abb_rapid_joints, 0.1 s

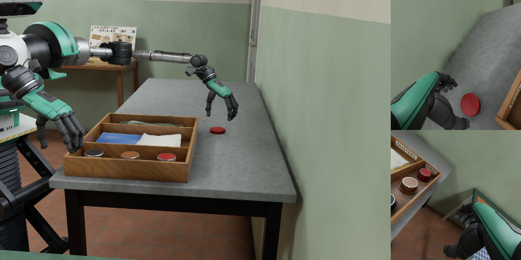R joints 104 74 -87 138 69 -68 50, 421 -160 990, 1 1 -100, 94 33 1, 63, tips 15 8 125, 21 86 126, 3 86 125, -12 86 122, -27 88 109. L joints 63 79 -54 76 91 -53 -13, 555 535 907, 0 0 -100, -100 9 0, 76, tips 15 -1 124, 21 -92 126, 4 -92 125, -13 -93 121, -28 -94 108. Torso joints 226. Base. Camera 1070 -822 1325, -39 86 -32, 91 42 3
T_ROB_R: MoveAbsJ [104.0,73.9,-87.1,138.4,69.5,-68.4,50.0], vmax, fine, tool0;
T_ROB_R: g_MoveTo 63.0;
T_ROB_R: Set_thumb [15.0,7.7,124.6];
T_ROB_R: Set_index [21.4,85.6,125.6];
T_ROB_R: Set_middle [3.4,85.9,124.8];
T_ROB_R: Set_ring [-12.3,85.6,122.0];
T_ROB_R: Set_little [-27.3,87.5,109.4];
T_ROB_L: MoveAbsJ [62.5,78.8,-53.9,76.1,91.1,-52.5,-12.7], vmax, fine, tool0;
T_ROB_L: g_MoveTo 75.9;
T_ROB_L: Set_thumb [15.1,-1.0,124.4];
T_ROB_L: Set_index [21.3,-91.7,125.6];
T_ROB_L: Set_middle [4.3,-92.0,125.1];
T_ROB_L: Set_ring [-12.6,-92.7,121.4];
T_ROB_L: Set_little [-28.1,-93.8,107.6];
Set_torso [226.1];
Set_base [0.0,0.0,0.0];

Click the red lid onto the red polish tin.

T_ROB_R: g_MoveTo 63.1;
T_ROB_R: Set_thumb [15.5,7.1,124.6];
T_ROB_R: Set_index [21.4,85.8,125.6];
T_ROB_R: Set_middle [3.4,86.5,124.8];
T_ROB_R: Set_ring [-12.3,85.4,122.0];
T_ROB_R: Set_little [-27.2,87.5,109.4];
T_ROB_L: MoveAbsJ [62.4,78.4,-53.9,75.3,91.5,-52.6,-13.8], vmax, fine, tool0;
T_ROB_L: g_MoveTo 75.4;
T_ROB_L: Set_thumb [15.5,-1.6,124.4];
T_ROB_L: Set_index [21.3,-91.9,125.5];
T_ROB_L: Set_middle [4.3,-92.2,125.1];
T_ROB_L: Set_ring [-12.6,-92.5,121.3];
Set_base [0.0,0.1,0.0];
